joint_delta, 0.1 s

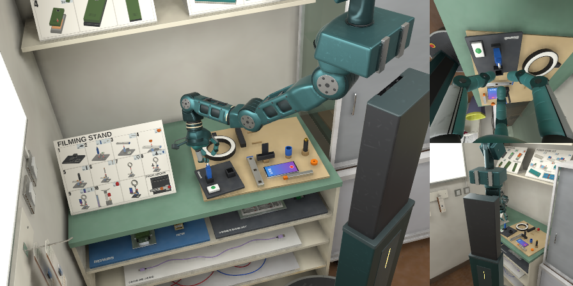R joints -11 43 47 21 -106 77, 552 84 167, -2 -31 -95, 51 -82 26, 27, tips 0 -22 153, 19 11 152, -19 11 152. Torso joints 830. Base. Camera -513 991 1375, 58 -51 -64, -71 -70 -7

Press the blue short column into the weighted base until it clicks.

R528471545563533545499t500500500i501500500m500500500 B500500500
